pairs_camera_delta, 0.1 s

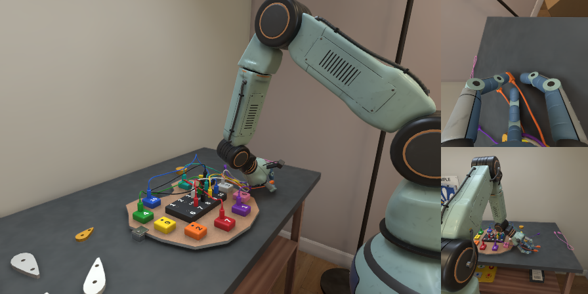R 172 125 912, 54 43 72, -44 88 -20, 23, tips 0 -19 147, 17 10 147, -17 10 147. Base. Camera 1143, 3 -96 -27

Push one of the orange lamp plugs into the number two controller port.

position x=+4 y=-2 z=-3 rotation rx=-2.7 ry=+1.7 rz=+3.0 grip=+1 thumb thumb_x=+0 thumb_y=+0 thumb_z=+0 index index_x=+0 index_y=+1 index_z=+0 middle middle_x=+0 middle_y=+0 middle_z=+0
